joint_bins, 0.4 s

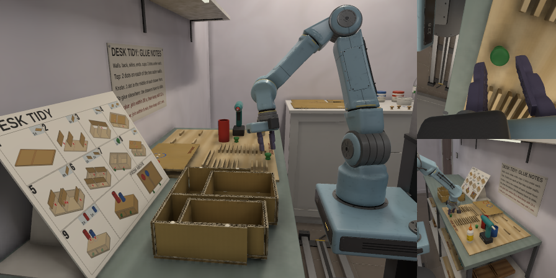R joints 74 18 74 133 -20 59 -132, 353 -13 911, -14 23 -96, 87 50 -1, 31. Torso joints 405. Base. Camera 381 976 1205, 18 -95 -26, -98 -18 -3

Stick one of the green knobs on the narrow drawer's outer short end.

111 137 116 135 125 109 145 110 128 128 128 128
